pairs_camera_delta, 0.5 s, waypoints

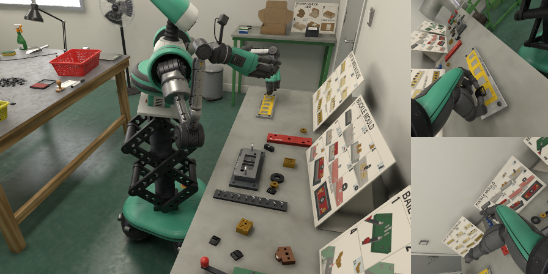R 192 -269 1079, 65 -26 71, 69 59 -41, 96, tips 15 -12 123, 21 106 124, 4 106 125, -12 107 122, -28 104 102. L 345 -230 1745, 10 87 49, 27 -50 83, 11, tips 17 -29 106, 18 -64 108, 6 -45 65, -10 -42 58, -21 -41 52. Base. Camera 731, -1 -86 -51

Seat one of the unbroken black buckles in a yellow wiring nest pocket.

R: position x=+0 y=+1 z=+0 rotation rx=+0.1 ry=-0.3 rz=-0.1 thumb thumb_x=+0 thumb_y=+0 thumb_z=+0 index index_x=+0 index_y=+0 index_z=+0 middle middle_x=+0 middle_y=+0 middle_z=+0 ring ring_x=+0 ring_y=+0 ring_z=+0 little little_x=+0 little_y=+0 little_z=+0 | L: position x=+0 y=+7 z=+6 grip=-11 thumb thumb_x=-1 thumb_y=-2 thumb_z=-2 index index_x=+0 index_y=+5 index_z=-2 middle middle_x=+0 middle_y=+0 middle_z=+0 ring ring_x=+0 ring_y=+0 ring_z=+0 little little_x=+1 little_y=+1 little_z=+1 | base forward=+0 left=+0 turn_left=+0.0
